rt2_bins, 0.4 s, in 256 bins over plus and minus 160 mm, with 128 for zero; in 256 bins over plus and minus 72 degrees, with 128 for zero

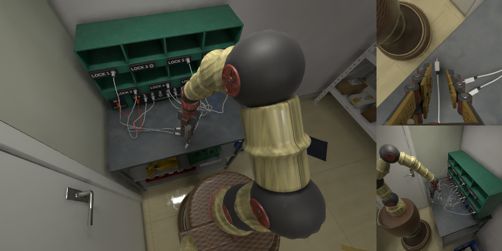R 416 85 929, -14 13 -98, 67 74 0, 25. Base. Camera 40 175 1698, 48 -13 -87, -26 -97 0

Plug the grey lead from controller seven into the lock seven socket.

0 121 130 102 128 128 136 207 128 128 128
